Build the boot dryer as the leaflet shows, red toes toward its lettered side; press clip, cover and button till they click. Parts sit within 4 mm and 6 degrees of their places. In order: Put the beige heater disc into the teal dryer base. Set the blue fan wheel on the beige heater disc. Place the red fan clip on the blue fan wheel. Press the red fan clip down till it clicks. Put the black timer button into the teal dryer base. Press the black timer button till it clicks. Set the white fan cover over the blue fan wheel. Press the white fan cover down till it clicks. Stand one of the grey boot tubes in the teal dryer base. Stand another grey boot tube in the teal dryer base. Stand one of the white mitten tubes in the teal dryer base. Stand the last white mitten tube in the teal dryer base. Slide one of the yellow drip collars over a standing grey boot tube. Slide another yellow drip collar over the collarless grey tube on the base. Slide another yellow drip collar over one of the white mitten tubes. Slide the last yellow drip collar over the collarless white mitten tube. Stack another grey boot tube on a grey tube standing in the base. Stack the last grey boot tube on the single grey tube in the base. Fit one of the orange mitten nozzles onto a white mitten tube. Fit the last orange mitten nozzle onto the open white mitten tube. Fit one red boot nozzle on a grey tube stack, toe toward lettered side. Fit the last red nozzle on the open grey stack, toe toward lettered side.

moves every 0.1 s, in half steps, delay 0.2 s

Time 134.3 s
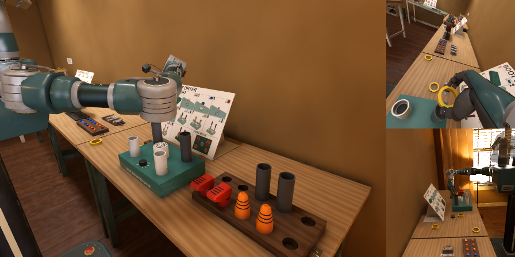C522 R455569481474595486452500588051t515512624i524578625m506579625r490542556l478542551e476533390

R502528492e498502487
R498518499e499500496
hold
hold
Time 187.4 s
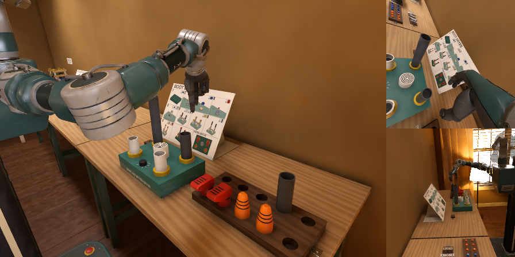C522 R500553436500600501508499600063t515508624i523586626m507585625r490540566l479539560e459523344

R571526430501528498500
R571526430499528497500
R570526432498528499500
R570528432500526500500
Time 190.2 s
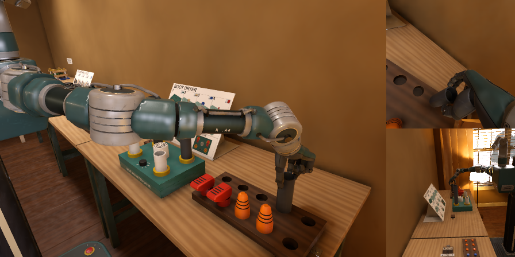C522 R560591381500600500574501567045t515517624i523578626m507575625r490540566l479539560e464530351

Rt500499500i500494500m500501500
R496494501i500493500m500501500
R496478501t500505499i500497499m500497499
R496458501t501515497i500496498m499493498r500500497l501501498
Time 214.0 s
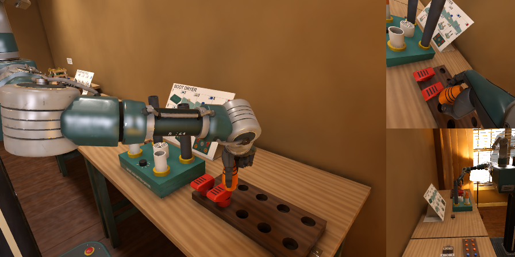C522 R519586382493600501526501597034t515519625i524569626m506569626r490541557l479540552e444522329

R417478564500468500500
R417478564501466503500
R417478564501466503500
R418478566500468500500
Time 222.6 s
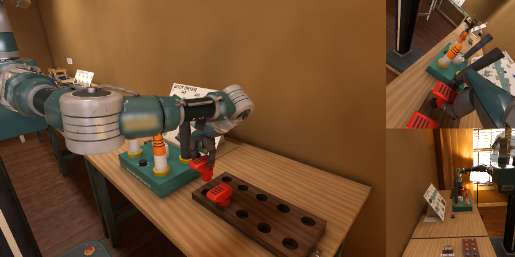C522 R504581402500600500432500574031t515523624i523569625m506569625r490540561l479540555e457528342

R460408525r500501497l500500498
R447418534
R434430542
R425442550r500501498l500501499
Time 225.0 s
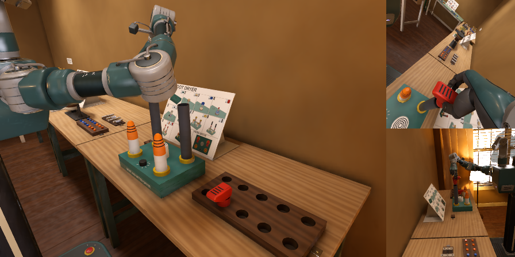C522 R456533476500600500432500574031t515523624i523569625m506569625r490542556l478541551e476518387

R497500501
R497502503503500499500
R495504503
R496506501502498501500
R496510501
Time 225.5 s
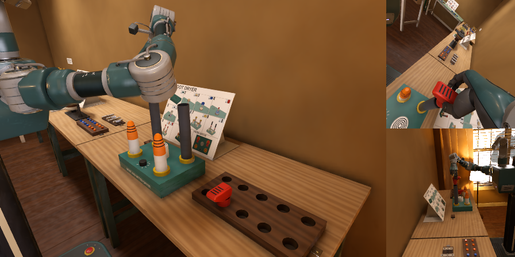C522 R455533476500600500432500574031t515523624i523569625m506569625r490542556l478541551e476519387

R497510501
R498510499
R498510499
R496510499
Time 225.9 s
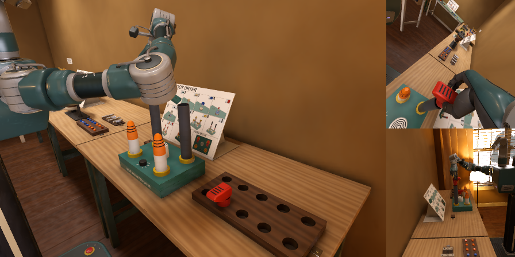C522 R455535476500600501432499573031t515523624i523569625m506569625r490542556l478541551e476520387

R496510501
R496510501
R497510501
R497508501
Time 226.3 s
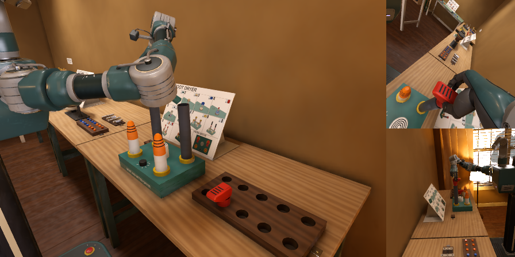C522 R455537476500600501432499573031t515523624i523569625m506569625r490542556l478541551e476521386

R496508501
R496508499
R496506499
hold
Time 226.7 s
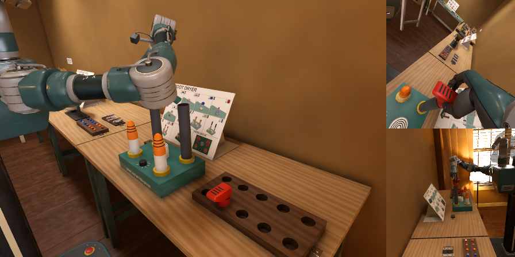C522 R455539476500600501432499573031t515523624i523569625m506569625r490542556l478541551e476522386

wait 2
R497500501t500510498i500495499m500495498
Rt499500500i500499500m500499500
Rt500499500i500501500m500501500
R498498499t500499500i500502500m500502500
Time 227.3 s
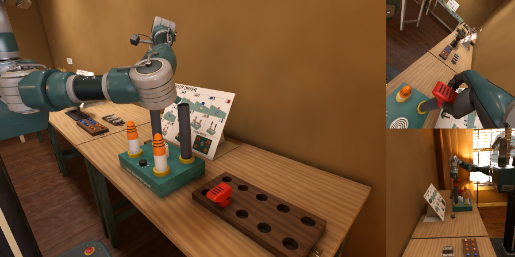C522 R455540476500600501432499573031t515523624i524569625m506569625r490542556l478541551e476522385

R498482499t500499500i500503500m500502500
R496462499t500498500i500503500m500503500
R498438493t500492500i500508500m500509500r500500503l500499502
R502430482t500491500i500510500m500511500r500499504l501498505e497468495
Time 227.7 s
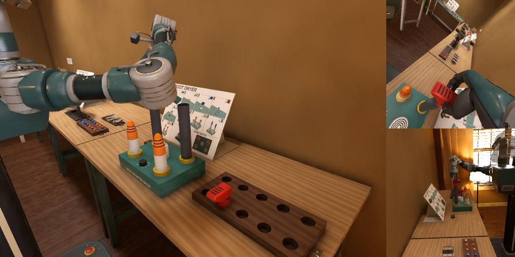C522 R455538476500600501432499573036t515520624i524572625m506571626r490542556l478541551e476522386

R512460449r500497504l500499504
R522504417r500499505
R528536404r500499504l500500502
R527548408r500501503
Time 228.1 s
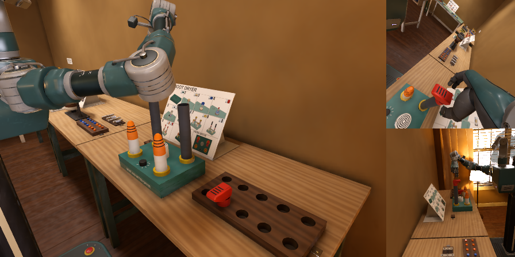C522 R457528469500600501432499573055t515512624i524582625m506582626r490540561l478540556e475517383

R524554411498500499500r500500502
R525554414r500500502l500500502
R530554413
R534554414
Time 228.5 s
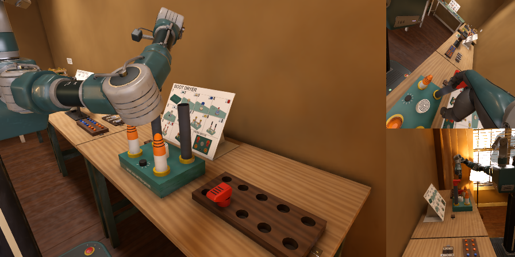C522 R465540446500600501432499573057t515511624i524582625m506583626r490540565l478540558e468524358

R537556417l501500501
R543556419l501499501
R548556423
R551556426
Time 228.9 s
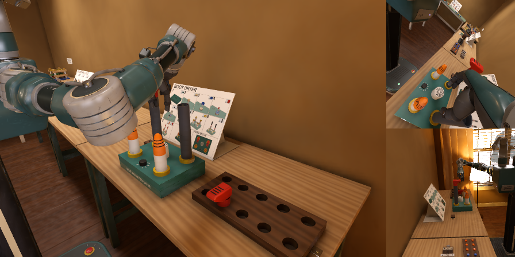C522 R472551429500600501432499573057t515511624i524582625m506583626r490540566l479540559e460525345

R556558430
R559558433498502499500
R564558438
R567556442
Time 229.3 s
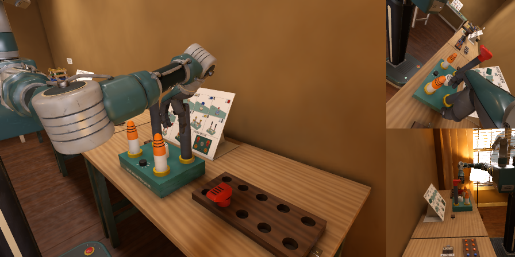C522 R485564413500600501432499573057t515511624i524582625m506583626r490540566l479539560e453524337

R570556445
R570556445
R567554448
R563552453
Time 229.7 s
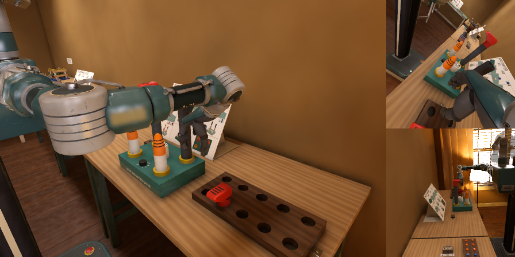C522 R500576400499600501433499574057t515511624i524582625m506583626r490540566l479539560e453526338

R550550461e526512529
R538546472
R524534483
R512528489
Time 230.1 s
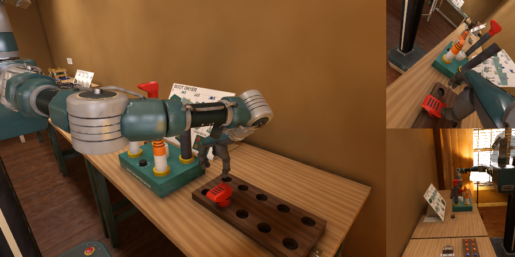C522 R513588391499600501433499574057t515511624i524582625m506583626r490540566l479539560e458529344

R502514494
R498504499
hold
hold
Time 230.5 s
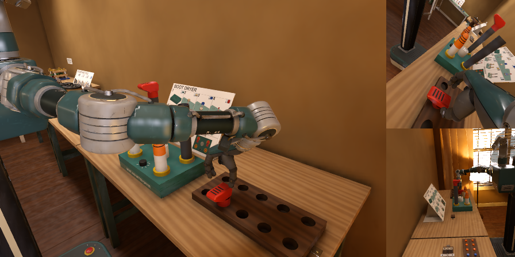C522 R516593389500600500433500574057t515511624i524582625m506583626r490540566l479539560e461531347

R497510501t500503500i500497500m500497499
R497522501t500505500i500495500m500494499
R497534501t500505500i500495500m500495500
R497538501t500505500i500495500m500495500
R497534501t500504500i500495500m500495500
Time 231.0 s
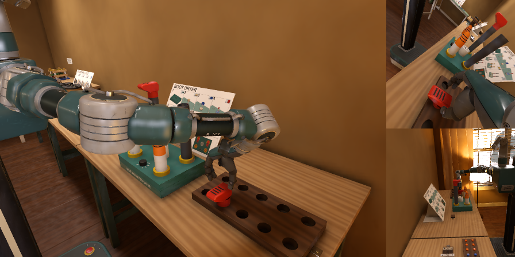C522 R516596389500600500433500574051t515513624i524580625m506580625r490540566l479539560e461532347

R498524499t500504500i500495500m500495500
R496510499t500504500i500495500m500495500
Rt500504500i500495500m500495500
Rt500504500i500495500m500495500
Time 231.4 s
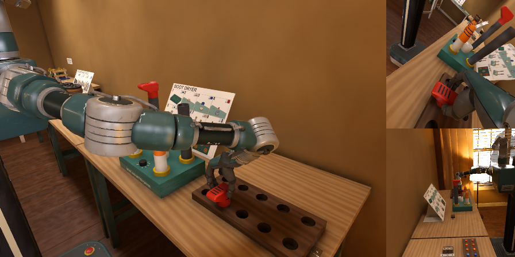C522 R516603389500600500433500574040t515519624i524573625m506573625r490540566l479539560e462534349

Rt500499500i500495500m500498500
Rt500504499i500498499
R498496499t501513497i499496498m500495498r500500498l500500498
R498480499t502521495i499493498m500492497r500500497l501500497
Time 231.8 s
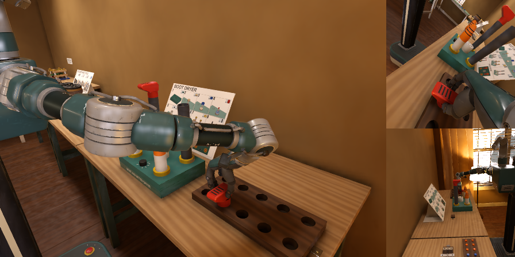C522 R516604389500600500433500574034t515520624i524569626m506569626r490540566l479539560e462534349

R497460501i499491498m500491497r500500497
R496436501t502519496i499490498r500500497l501501497
R494418505m499490497r500500497
R488406519r500500497l500500498
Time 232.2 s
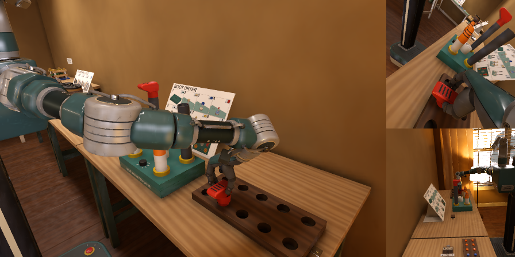C522 R516600389500600500433500574031t515523624i524569625m507569625r490540563l479539557e461533348

R478402535r500500497l500500498
R470406549
R465412558r500501498l500501498
R461418563
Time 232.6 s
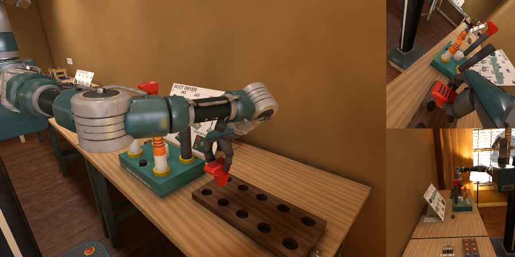C522 R514581393500600500433500574031t515522624i524568625m506568625r491540560l479540554e460529345

R460420567500500500500
R462422568t501520495r499501498l500501499
R462420568e518488523
R460420567e521486528
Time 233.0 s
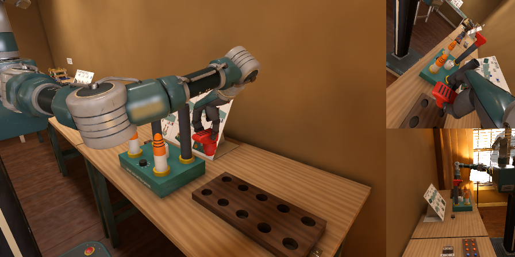C522 R507563406500600500433500574031t515522624i524568625m506568625r491541558l479540552e460527346

R460420565r500502499l500501499
R460422565
R462422568
R462426566e523476547
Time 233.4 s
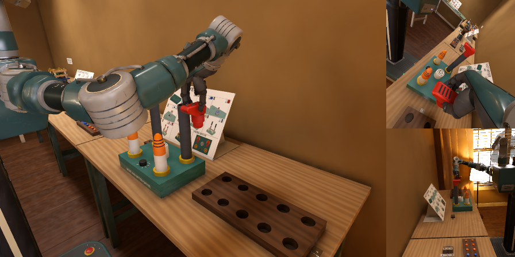C522 R499546420500600500433500574031t515523624i524568625m506568625r490542556l478542551e464524352

R463436564500500500500
R466462554
R471492543
R484516522
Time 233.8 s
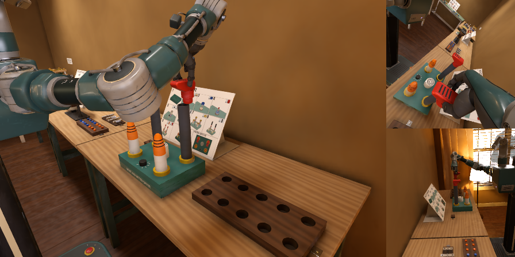C522 R491530435500600500433500574031t515523624i524568625m506568625r490543556l478542551e469520362

R494526506
R496518499
hold
hold
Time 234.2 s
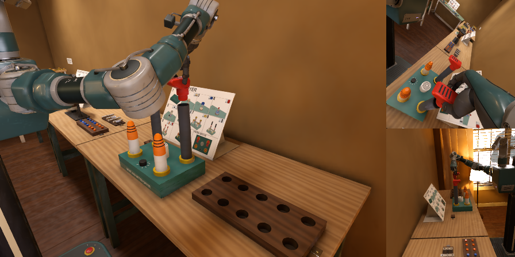C522 R488532440500600500433500574031t515523624i524568625m506568625r490543556l478542551e470521364

R497498501
hold
R497502503501500498500
R497504503
R495506503
